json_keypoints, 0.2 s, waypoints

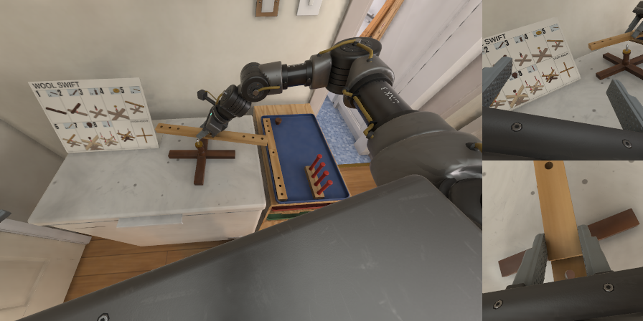R 589 -22 1007, 31 59 -75, 88 -47 0, 36. L 410 480 1144, 77 -63 -8, -61 -68 -41, 110. Base. Head -19 57. Camera 117 -22 1487, 52 -18 -84, -32 -95 0
{"right": {"points": [551.2, -92.2, 1096.3, 564.4, -8.6, 1006.8, 613.5, -34.8, 1006.9]}, "left": {"points": [318.1, 555.6, 1153.8, 371.2, 435.1, 1117.7, 449.8, 524.1, 1170.5]}, "base": [0.0, 0.0, 0.000], "head": [-0.327, 0.994]}

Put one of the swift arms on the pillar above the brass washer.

{"right": {"points": [569.0, -52.1, 1091.6, 589.0, 26.3, 1002.4, 607.7, 19.0, 1002.4]}, "left": {"points": [317.8, 555.6, 1153.9, 370.8, 435.2, 1117.9, 449.5, 524.1, 1170.7]}}
